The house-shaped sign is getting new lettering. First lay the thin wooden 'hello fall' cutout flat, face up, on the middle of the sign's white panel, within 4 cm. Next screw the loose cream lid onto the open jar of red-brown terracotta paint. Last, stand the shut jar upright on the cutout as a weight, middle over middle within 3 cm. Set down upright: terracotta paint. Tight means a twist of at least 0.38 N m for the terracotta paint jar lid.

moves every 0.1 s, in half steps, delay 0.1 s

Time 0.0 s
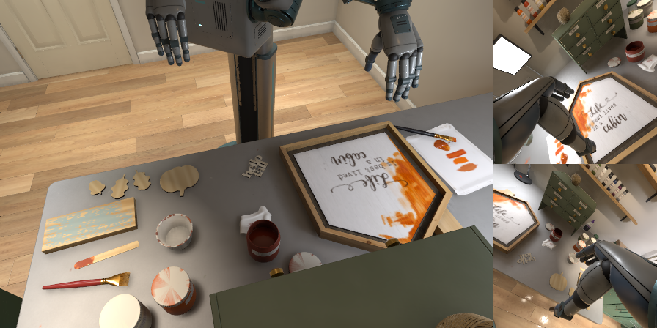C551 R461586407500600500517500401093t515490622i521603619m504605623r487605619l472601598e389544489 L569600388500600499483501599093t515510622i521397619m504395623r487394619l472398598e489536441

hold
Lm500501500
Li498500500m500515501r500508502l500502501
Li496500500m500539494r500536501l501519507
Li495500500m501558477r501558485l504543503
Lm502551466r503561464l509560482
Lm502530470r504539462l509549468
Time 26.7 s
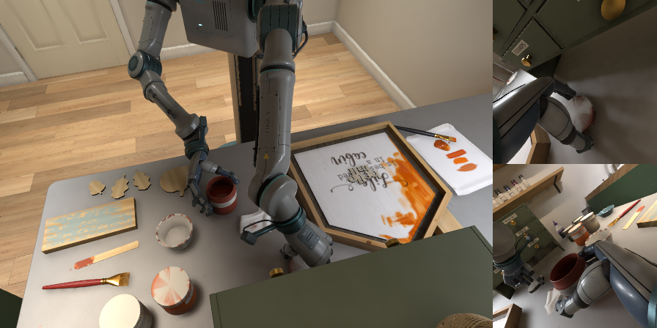C551 R479655353578526443441500419086t515497622i521595621m504599623r488599620l472598601e408640473 L524663308499600500422499563084t515502622i524403621m506403623r492469578l482468571e514576402

Rt500504500i500485502m500495500 Li500505501
Ri500499500m500495500r500496500l501496502 Lt500495500i500505501m500505500
Rt500499500m500495500r500495500 Li500504501
Rm500495500l500496502 Li500509501m500505500
Rm500495500r500496500l500496502 Lt500495500m500505500
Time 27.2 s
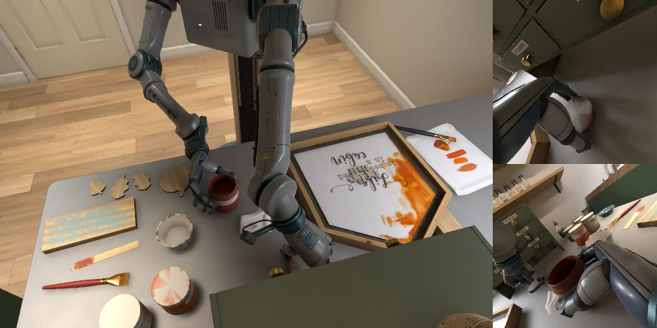C551 R479654353578526443441500419075t515498622i521585623m504590623r488591620l472591603e408640473 L524663308499600500422500563073t515499622i524411623m506410623r492469578l482468571e514576402

Rm500495500r500495500l500496501 Li500505500m500505500
Rm500495500l500496501 Lt501500500i500498500m500505500
Rm500495500r500495500l500497501 Lm500505500
Rm500495500r500495500l500501500 Lt500492500i500504500m500503499r500500498l501500499
Rm500495500r500495500l500501500 Lt501482500i499509500m500507499r500501496l501500497
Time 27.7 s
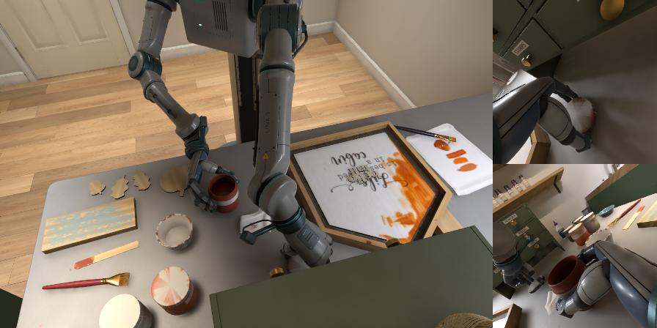C551 R479655353578526443441500419072t515497622i521585623m504584623r488585620l472587605e408640473 L524663308500600500422500563070t515499622i524414623m506414623r492469578l482468570e514576402

Rt500505500i500497500m500499499r500494500l500494502 Lt501474498i499512500m500510498l502501496
Rt500514500i500492500m500498499 Lt501476498m500511499r500501496l502501496
Rt501522500i499489500m500496499r500498500 Lt501475498i499512500m500512499r500501496l502500496
Rt500522500i499489500m500493499r500497500 Lr500501496l501501496
Rt500520499 Lm500513498r500501496l501501496
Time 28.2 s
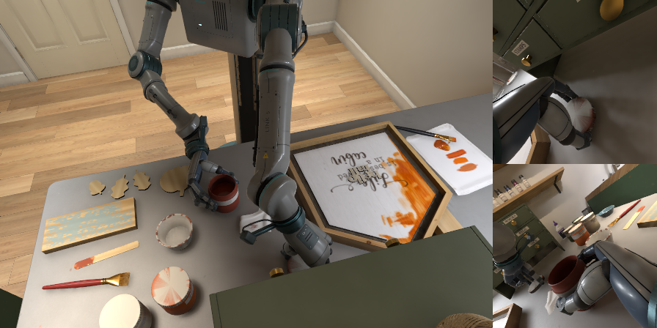C551 R479654353578526443441500419067t516501623i521584623m504583623r487583620l472581607e408640473 L524663308499600500422499563066t515496623i524416623m506414623r492470573l483469564e514576402

Rt499519499i500488500 Lr500501496l501501496
Lt501476497r500501496
Lr500501496l500500498
Lr500501496l500499498
hold
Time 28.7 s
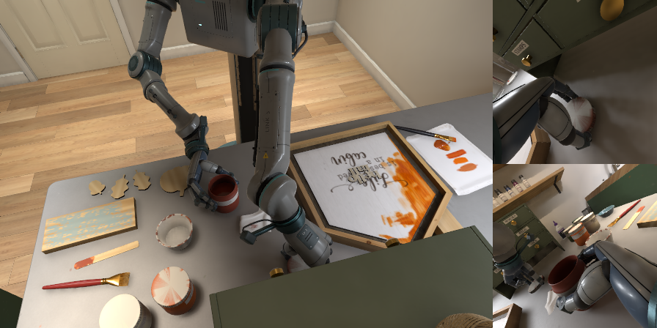C551 R479654353578526443441500419067t516501623i521584623m504583623r487583620l472580607e408640473 L524663308499600500422499563066t515496623i524416623m506414623r492472568l484470559e514576402

hold
Lr500500497l500499499
R501502497t497519499
hold
hold
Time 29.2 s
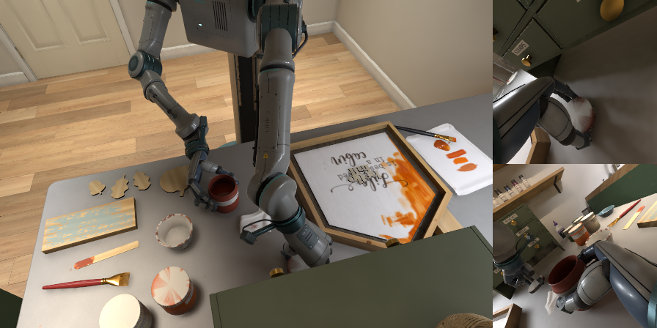C551 R479654353578526443441500419067t515501623i521584623m504583623r487583620l472580607e408640473 L524663308499600500422499563066t515496623i524416623m506414623r492472565l483469557e514576402

L502480499
L502452499499496498500r500499498
L499422498499486498500
L497408502502476499500e504472509
L486408515500470500500
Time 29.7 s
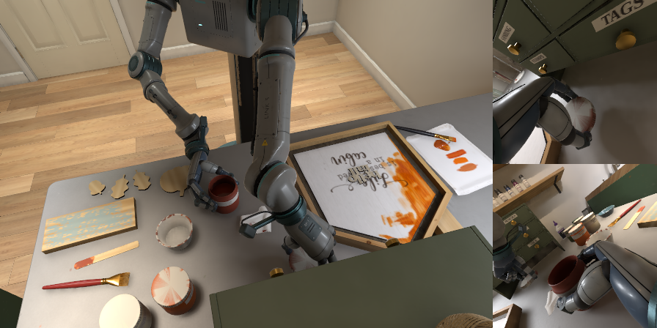C551 R479654353578526443441500419067t515501623i521583623m504583623r487583620l472580607e408640473 L524651309500600500418500558066t515496623i524415623m506414623r492472564l483469556e513571404

L472420534500466500500
L454448556502468499500
L441480573502470499500
L436498579502472499500
L437500581502472499500
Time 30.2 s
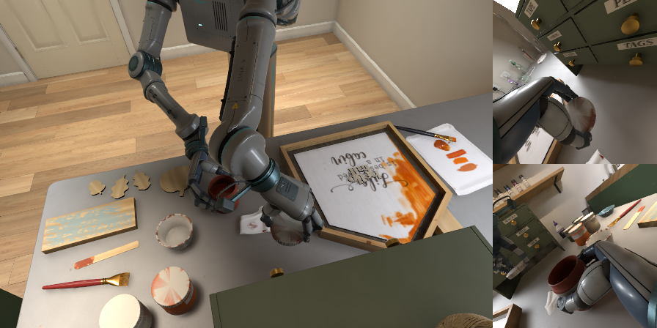C551 R479654353578526443441500419067t515501623i521583623m504583623r487583620l472580607e408640473 L513637322500600499405500532066t515496623i524415623m506414623r492471564l483469556e507559410

L435502582502472499500e460472533
L435502582503472501500
L434504580503472501500
L434504580502472499500
L436504579502472499500
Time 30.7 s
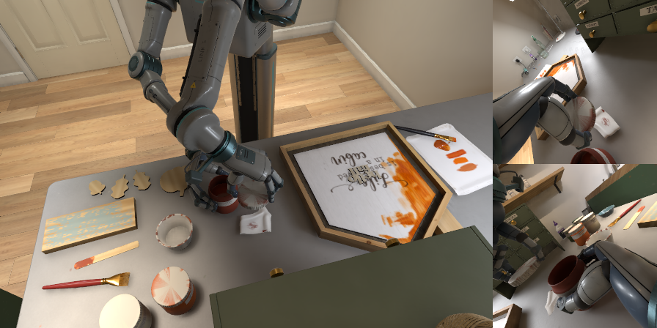C551 R479654353578526443441500419067t515501623i521584623m504583623r487583620l472580607e408640473 L495637343500600499400500507066t515496623i524415623m506414623r492471564l483469556e495552419

L441506573503474501500e471490528
L452508560503480501500e479494519
L467510540503486501500
L482508523501492502500
hold
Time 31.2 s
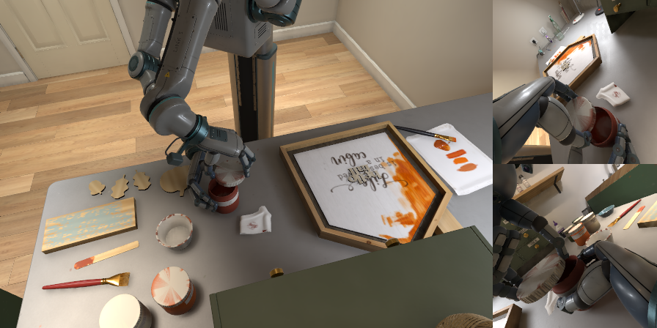C551 R479654353578526443441500419067t515501623i521583623m504583623r487583620l472580607e408640473 L483639359500600500401500488066t515496623i524415623m506414623r492471564l483469556e487549426

hold
hold
L485502481503500493500
L470504465506500488500
L472512466507500485500
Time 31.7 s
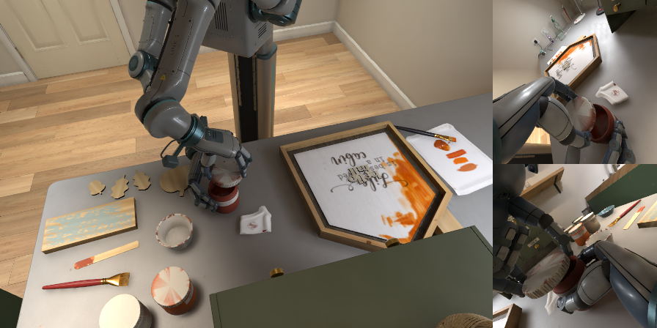C551 R479654353578526443441500419067t515501623i521584623m504583623r487583620l472580607e408640473 L480639356504600502401504488066t515496623i524415623m506414623r492471564l483469556e484555423

Rt497518499m500493500r501496499 L481514477505500487500
L492514489504500492500
L498514497
L504510499
L507504500498500501500
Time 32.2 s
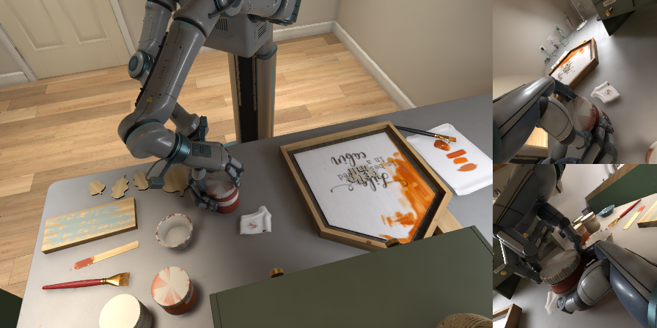C551 R479654353578526443441500419067t515501623i521583623m504583623r488583619l472580607e408640473 L478643353510599506401511488066t515496623i524415623m506414623r492471564l483469556e482564420

L507502500
L507504500498500504500
L507506500498500508500
L506506501499500513500
R497502499 L504506499499500513500
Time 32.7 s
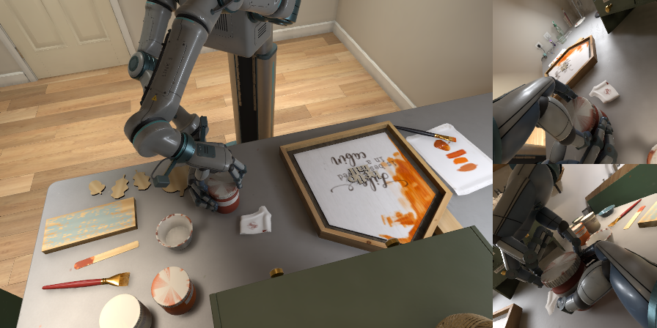C551 R479654353578526443441500419067t515501623i521583623m504583623r488583619l472580607e409640473 L479644353505600504401506488066t515496623i524416623m506414623r492471564l483469556e483562420

L503506501499500513500
L500508500
L501504497499500503500
L499504498
L500504500
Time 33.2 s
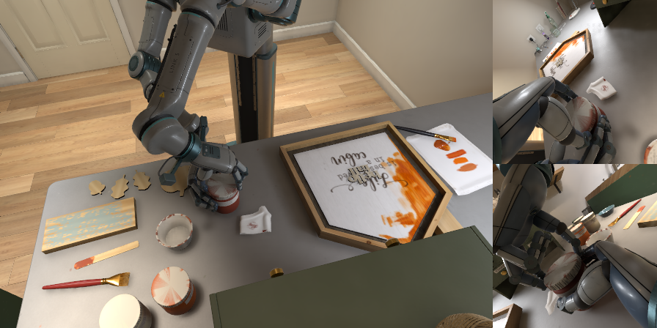C551 R479654353578526443441500419067t515501623i521583623m504583623r488583619l472580607e409640473 L479645353498600504401498488066t514496623i524415623m506414623r492471564l483469556e485559420

hold
hold
Rt498522498i499486500m500492499r500495500 L499504498500542500500t501473496i499515500m500515498e505474514
Rt499530496i499482499m500490498r500494500 L498504497500586500500t502466494i499518499m499519497
Rt499531496 L496504498502604499500t502465494i499519499e520436540
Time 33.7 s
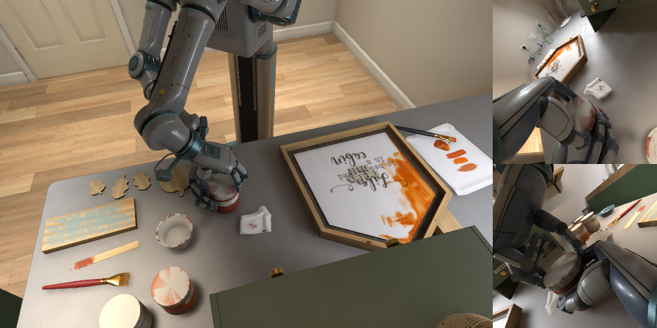C551 R479654353578526443441500419067t515501623i521584623m504583623r488583619l472580607e409640473 L478645353499600504402498519066t514496623i524416623m506414623r492471564l483469556e486553424

Ri499481499m500489498 L496504498502606499500t502465493
L496504498500606500500t502464493e544444528
L496504501500604500500
L496506501501606502500
L496506501501606502500t501464493e568468504
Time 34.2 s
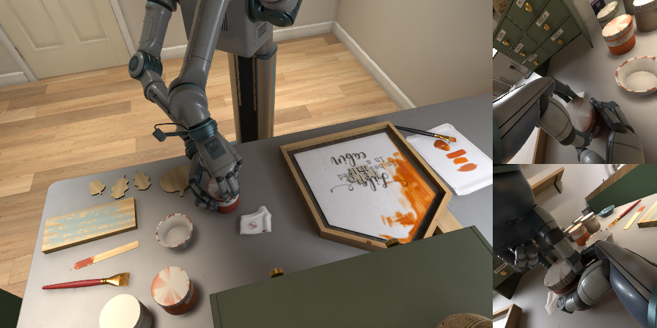C551 R479654353578526443441500419067t515502623i521584623m504583623r488583619l472580607e409640473 L477645352503600503460498591065t515496623i524417623m505415623r492471564l483469556e498539430

L497506502501606502500
L497506502501604502500e597492479
L498506504501592502500
L498506504499576503500
L495508503501570502500
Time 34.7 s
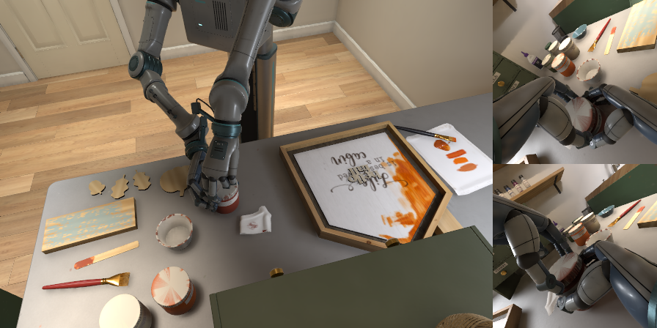C551 R479654353578526443441500419067t515502623i521584623m504583623r488583619l472580607e409640473 L477645353505600500538498592065t515496623i524416623m505415623r492471564l483469556e519537426

L495508503501570502500
L498508501501570502500
Rt497530496i500481499r500494500 L498508501501570502500
L498508501501578502500
L499508503501586502500
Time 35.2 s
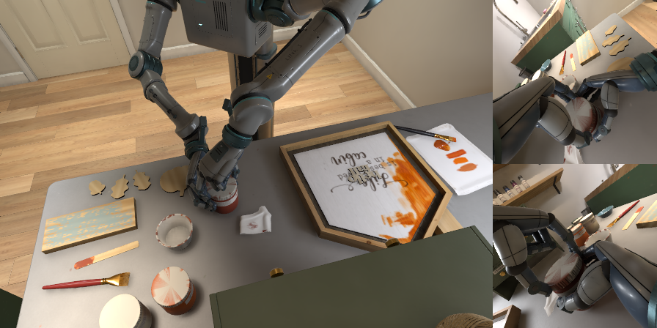C551 R478654353578525442440500420067t515502623i521584623m504583623r488583619l472580607e408640473 L476645354504600497586498551065t515496623i523417623m505415623r492471564l483469556e556562417

L503508501501592502500t499464493m501518497
L501508502503598501500
L501508502503602501500
L503506501504606502500
L503506501504606502500
